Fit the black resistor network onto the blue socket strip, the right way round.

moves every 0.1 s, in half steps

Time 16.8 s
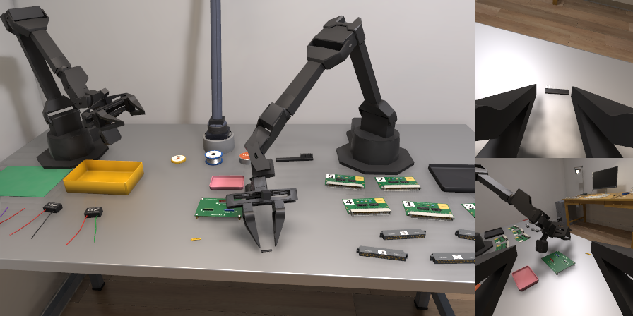C527 R435579476584509447447507416066 L510625401508573432402494483031

L489490481
L489490481
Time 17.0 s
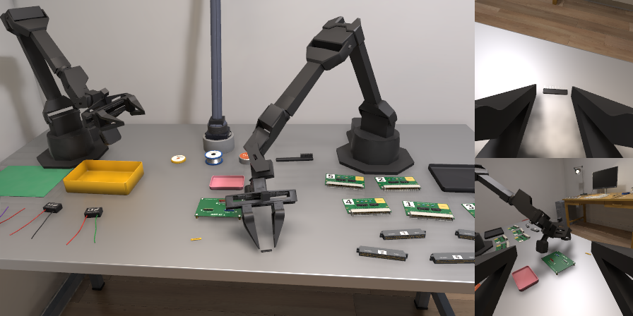C527 R435579476584509447447507416066 L509626401507573432402494483031

L491488481
hold
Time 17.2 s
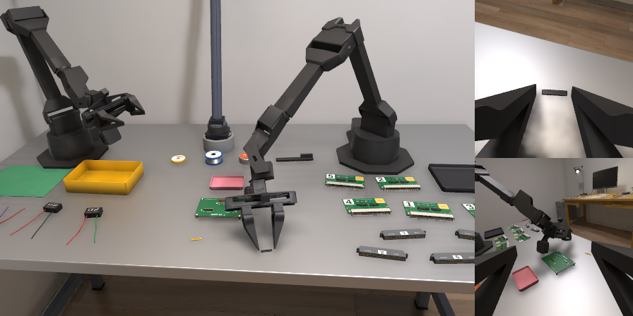C527 R435579476584509447447507416066 L509626401507573432402494483031

L492484485
hold
hold
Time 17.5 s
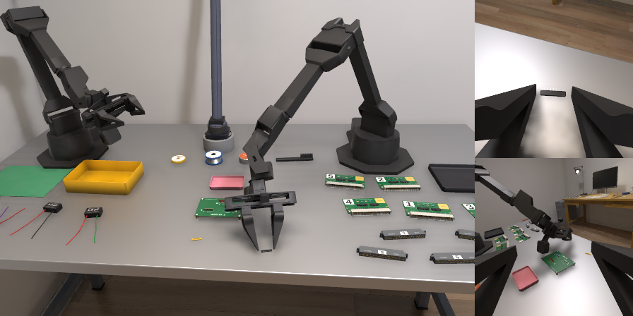C527 R435579476584509447447507416066 L509626400507572432402494483031

L494484487497498504488
hold
